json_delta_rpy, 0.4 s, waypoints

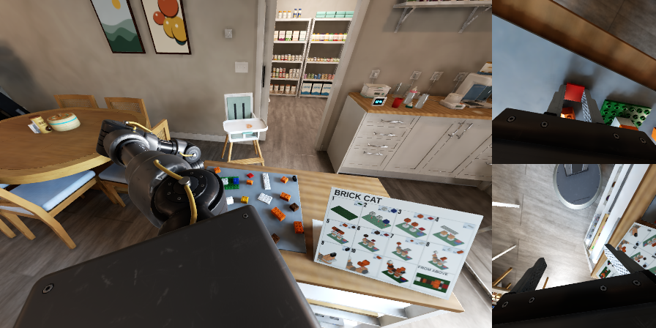R 364 -129 369, 0 0 -100, 0 100 0, 110. L 85 675 22, 0 0 -100, 36 93 0, 31. Base. Head 67 39. Camera 83 79 691, 30 72 -63, 92 -39 0

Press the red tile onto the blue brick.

{"left": {"position": {"x": 26.7, "y": 5.8, "z": 52.5}, "rotation": {"roll": 0.0, "pitch": -0.1, "yaw": 0.2}, "grip": 0.00}}
